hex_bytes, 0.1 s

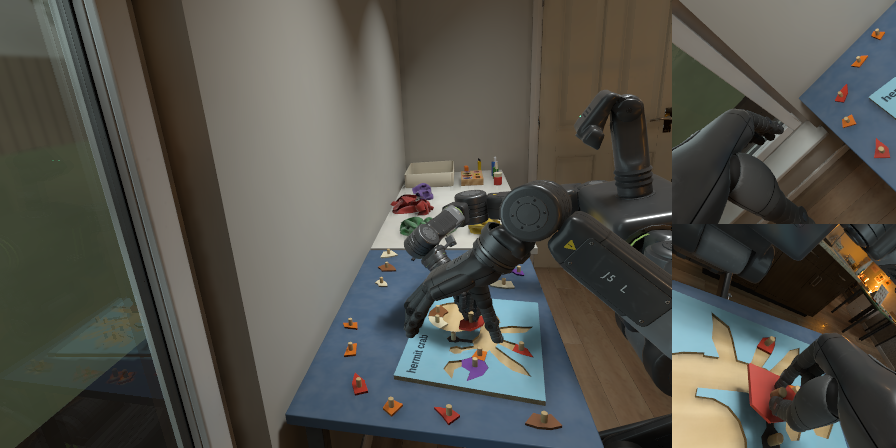R 276 569 911, 8 98 -15, 67 -17 -73, 1, tips 15 35 124, 17 56 126, 7 45 63, -10 43 56, -22 42 51. L 140 358 543, 0 100 0, 89 0 -45, 96, tips 15 12 123, 21 -106 124, 4 -106 125, -13 -107 122, -28 -104 102. Base. Camera 639, -3 30 95, 99 11 0

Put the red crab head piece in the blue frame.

7F586F8327F281B77FFFF800800800800800800800800800800800800800800800800800800800800800000800800800800800800800800800800800800800800800800800800
